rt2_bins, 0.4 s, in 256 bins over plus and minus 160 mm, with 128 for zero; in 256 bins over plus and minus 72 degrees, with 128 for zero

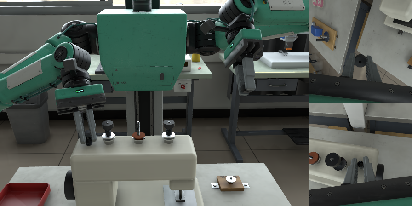R 617 -122 250, 66 25 -71, 34 -94 0, 13. L 587 241 354, 67 -1 -74, -74 -13 -66, 23. Base. Camera 1195 15 576, -92 2 -39, 3 100 0

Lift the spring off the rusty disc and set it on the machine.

0 128 128 128 128 128 128 190 128 128 128 128 128 128 227 128 128 128
